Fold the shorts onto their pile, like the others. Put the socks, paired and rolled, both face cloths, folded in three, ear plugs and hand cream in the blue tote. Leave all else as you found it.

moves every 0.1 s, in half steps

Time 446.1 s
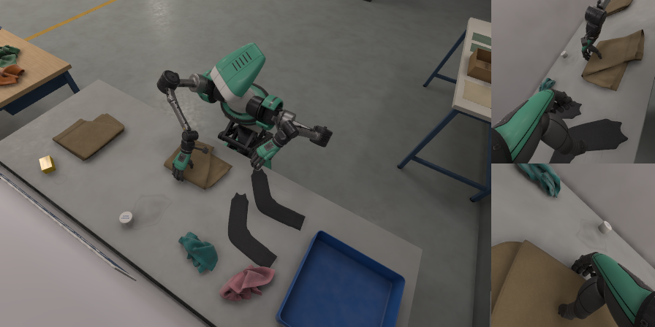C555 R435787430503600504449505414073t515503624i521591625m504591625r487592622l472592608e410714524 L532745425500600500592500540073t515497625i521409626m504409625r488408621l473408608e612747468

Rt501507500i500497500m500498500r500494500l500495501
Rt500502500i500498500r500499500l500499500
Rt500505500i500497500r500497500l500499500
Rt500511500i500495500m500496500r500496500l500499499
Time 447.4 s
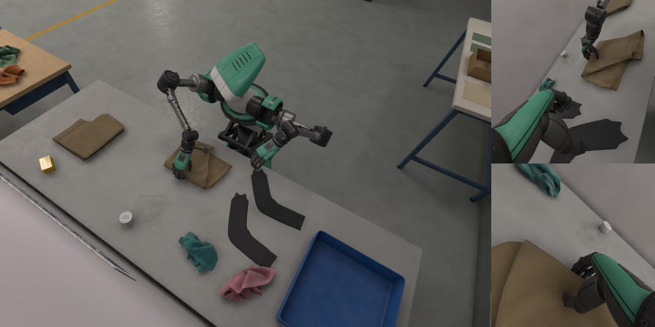C555 R435786430503600504449505414039t516525623i521577625m504581625r488580622l472581609e410714524 L532745425500600500592500540073t515497625i521409626m504409625r488408621l473408608e612747468

Rt500504500m500495500r500494500l500494500
Rt500497501i500499500r500497500l500498500
R501500502t500492502i500502501m500500501r500501500l500502500
Rt499488501i500504501r500503500l500504500
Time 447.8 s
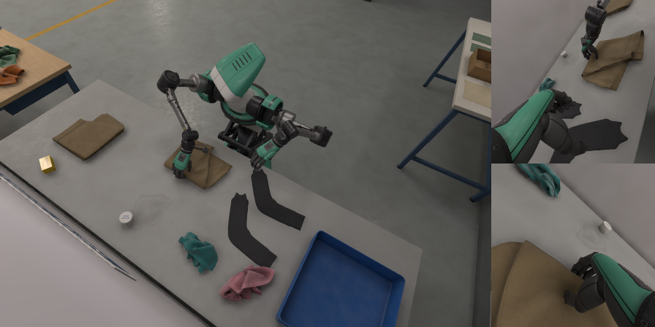C555 R435787430503600504449505414034t516526624i521574625m504577625r488575622l472577609e410714524 L532745425500600500592500540073t515497625i521409626m504409625r488408621l473408608e612747468

Rt499489501m500501500r500503500
Rt499491500
Rt500494500
Rt500496500
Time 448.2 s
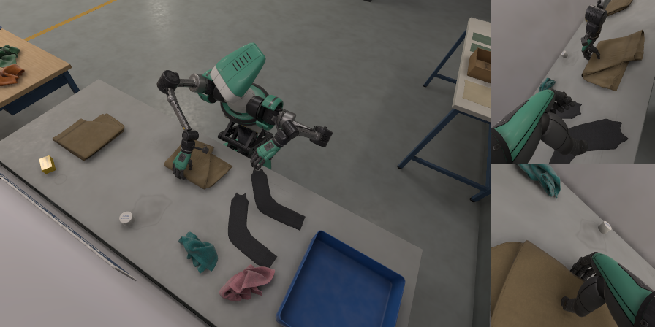C555 R435787430503600504449505414048t515515624i521577626m504578625r487578622l472580609e410714524 L532745425500600500592500540073t515497625i521409626m504409625r488408621l473408608e612747468

Rt500502500i500498500m500497500r500498500l500498500
Rt501508500i500496500m500498500r500494500l500494500
Rt501516498i500492499m500497499
Rt501521496i500489498m500495499r500495500l500495500
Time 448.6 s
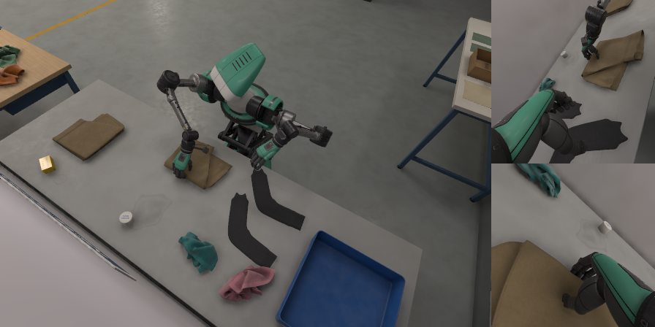C555 R435787430503600504449505414034t515524624i521572625m504575625r487573622l472575609e410714524 L532745425500600500592500540073t515497625i521409626m504409625r488408621l473408608e612747468

Rt501518496i500490498m500494499r500496500l500496500
Rt501510498m500495500r500495500l500495500
R500500503t500503500i500496500m500496500r500494500l500495500
Rm500497500r500495500l500495500
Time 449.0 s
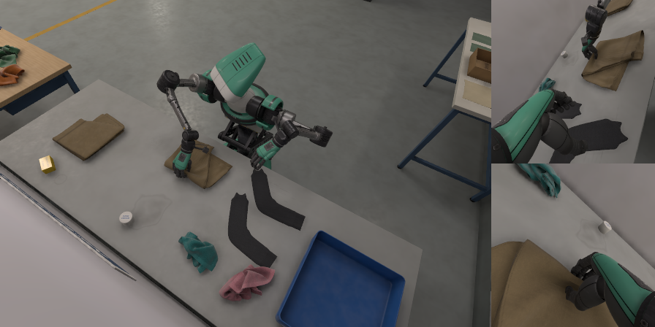C555 R435786430503600504449505414016t516535622i521564624m504569624r487567622l472569609e410714524 L532745425500600500592500540073t515497625i521409626m504409625r488408621l473408608e612747468

Rt500498501i500499500r500496500
Rt500499501i500499500m500498500r500496500l501497500
Rt500499501l501497500
Rt500501500i500498500m500498500
R501500502t500508498i500494499m500497500r500498499l500498500
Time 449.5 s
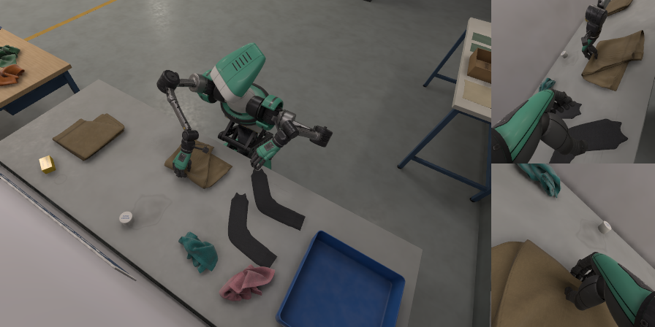C555 R435786430503600504449505414015t516534623i521563624m504566624r487563622l473564609e410714524 L532745425500600500592500540073t515497625i521409626m504409625r488408621l473408608e612747468

Rt501513496i500492498m500496499r500498500
Rt501513496i500492498m500496499r500497500l500498500
Rm500496499r500497500l500498500
Ri499493498r500497499
Rt501510497i499492498m500497500r500497499l500498500
Rm500497500
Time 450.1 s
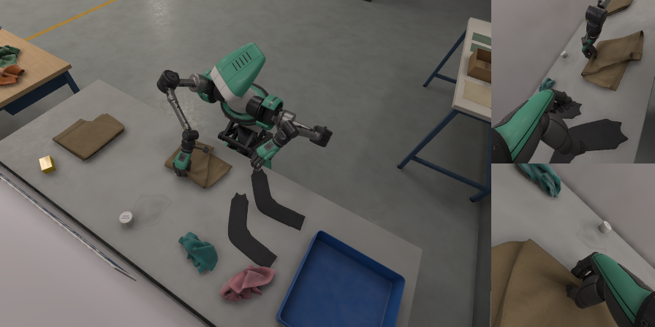C555 R436786430503600504449505414006t516539622i521560624m504561624r487561622l472561609e410714524 L532745425500600500592500540073t515497625i521409626m504409625r488408621l473408608e612747468

Rt501511496i500492498r500497500l500498500
Rt501512496i500491498m500496499r500496500l500498500
hold
Rl500498500
R501502502t502513495i499490497m501496499r501497499
Rl500498500
Rr500497500
Rt502514495m500496499
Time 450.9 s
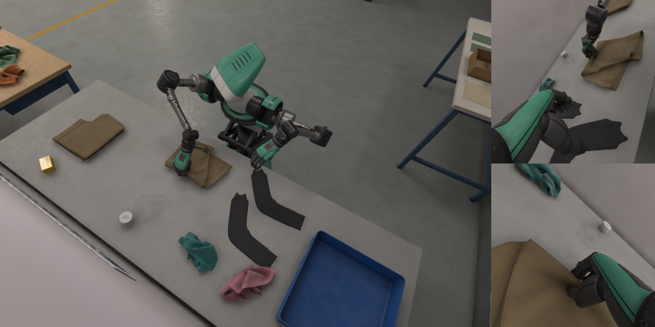C555 R436786430503600504449505414005t516539622i520559625m504559624r488558622l472557610e410714524 L532745425500600500592500540073t515497625i521409626m504409625r488408621l473408608e612747468

R500496500
R501490502498500501500r500497499
R500484503497500503500i500489496l500499500
R500480503497500503500t501515494m500496498
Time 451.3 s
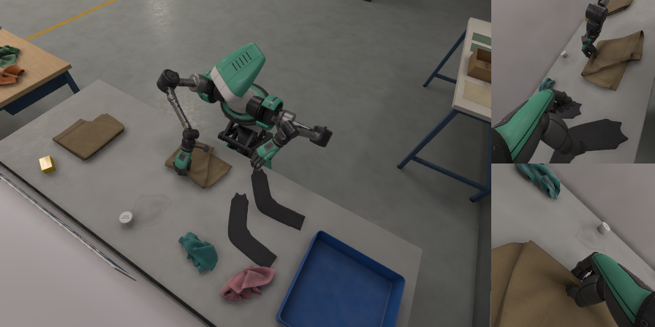C555 R436785430502600503449504414004t516539623i520559625m504559625r487556622l472557610e410713525 L532745425500600500592500540073t515497625i521409626m504409625r488408621l473408608e612747468

R501476502497500503500e505484509
R501474502496500501500
R503472503496500501500
R501470504497502503500
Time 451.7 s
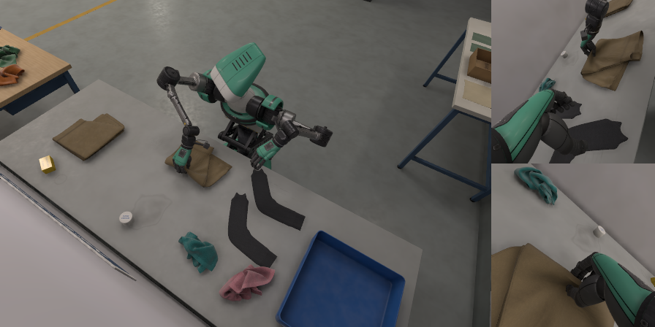C555 R436779431501600500449501414004t516539623i521559625m504558624r487556622l472556610e410710527 L532745425500600500592500540073t515497625i521409626m504409625r488408621l473408608e612746468

R501470504497502503500
R504468505
R506464508497500503500
R507460512
